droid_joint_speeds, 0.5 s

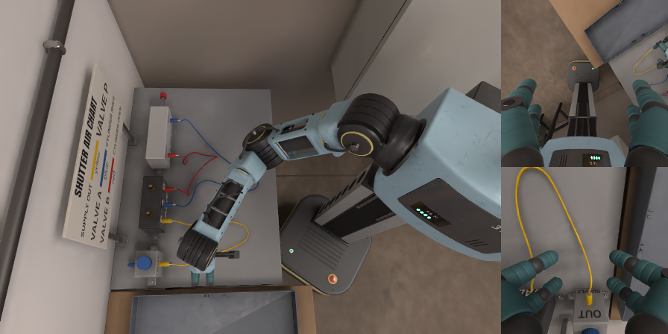R joints 6 38 -2 99 38 -102 -28, 428 -386 959, 1 0 -100, 82 57 0, 55, tips 19 -36 119, 19 35 119, -19 35 119, -19 -35 119. L joints 131 11 -98 79 -50 98 -21, 410 -12 1366, 0 0 -100, 0 -100 0, 112, tips 19 66 131, 19 -66 131, -19 -66 131, -19 66 131. Torso joints 861. Base. Camera 444 -291 1847, -33 -15 -93, -56 83 6

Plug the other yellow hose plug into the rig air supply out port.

[-0.08, -0.01, 0.01, 0.12, 0.00, -0.02, 0.05, 0.47, 0.000, 0.000, 0.000, 0.000, 0.000, 0.000, 0.000, 0.000, 0.000, 0.000, 0.000, 0.000, 0.00, 0.00, 0.00, 0.00, 0.00, 0.00, 0.00, 0.00, 0.000, 0.000, 0.000, 0.000, 0.000, 0.000, 0.000, 0.000, 0.000, 0.000, 0.000, 0.000, 0.000, 0.000, 0.000, 0.000]
